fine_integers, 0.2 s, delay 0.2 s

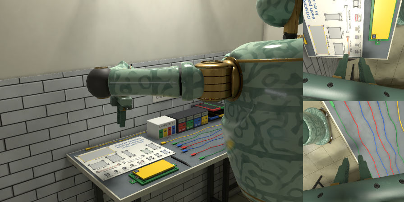R 538 -98 209, -1 0 -100, 99 13 -1, 22. L 474 432 217, 7 9 -99, -99 -13 -8, 26. Base. Camera -651 606 604, 93 -25 -26, -27 -96 -3
53769,-9828,20913,-20692,-23570,114,2200,47357,43226,21662,-22803,19914,151,2600,0,0,0

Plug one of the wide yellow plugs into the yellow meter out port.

53730,-9799,17635,-20692,-23576,130,2200,47310,43265,18490,-22806,19916,144,2600,1,0,0
